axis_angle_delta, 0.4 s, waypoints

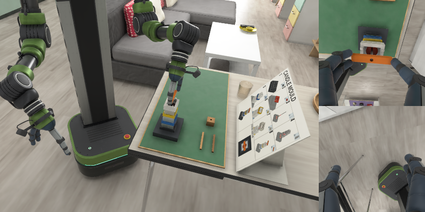R 600 -289 860, 13 -1 -99, -75 -66 -9, 126, tips 0 -75 146, 12 74 147, -12 74 147. L 616 187 967, -4 -2 -100, 74 -68 -1, 78, tips 0 48 145, 12 -47 146, -12 -47 147. Base. Camera 1228 -200 1518, -67 36 -65, 43 90 6

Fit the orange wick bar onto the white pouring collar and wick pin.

right position: 0.0 0.0 0.0; rotation: -0.16 -0.99 0.05 0.1
left position: -0.1 -0.1 -0.7; rotation: -0.14 0.99 -0.03 0.8; gripper: 6.3; thumb: 0.0 -1.3 0.0; index: 0.0 1.1 0.0; middle: 0.0 1.0 0.0
base: 0.0 0.0 0.0
